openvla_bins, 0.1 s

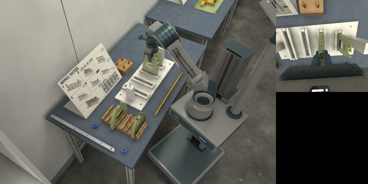R 86 -225 1570, 0 63 78, 50 -67 54, 16. Base. Camera 1255, 0 -62 -78

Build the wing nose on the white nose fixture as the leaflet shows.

128 131 132 128 128 128 1 128 128 128
